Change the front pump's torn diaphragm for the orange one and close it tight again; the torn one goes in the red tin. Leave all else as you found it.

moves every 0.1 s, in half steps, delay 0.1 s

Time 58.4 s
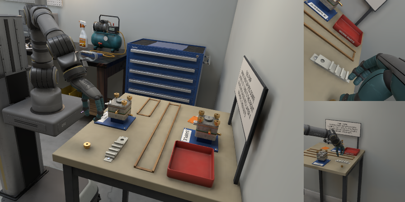C523 R460580395499600500586501449028t512519604i518559605m503560605e391519470

R588490632499554499500
R582502626499552499500
R573510610499546499500
R552522578499534499500
R532532545
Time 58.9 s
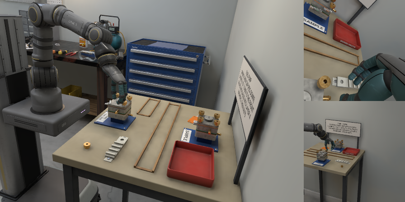C523 R476575419499600500562501422028t512519604i518560605m503560605e392517479

R514528517
R506518506501504499500
hold
hold
hold
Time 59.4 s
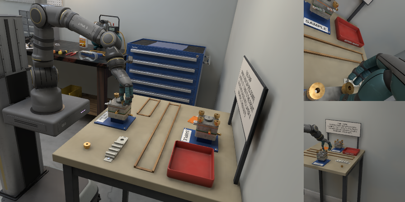C523 R481580427500600500553500415028t512519604i518560605m503560605e394518477

R500502500t500503500i500497500m500497500
Rt500506500i500494500m500495500
R500504500m500495500
R501504499500498500500t500505500i500494500m500495500
R500504497500488500500t500504500i500494500m500495500
R499502499500474500500t500504500i500494500m500495500
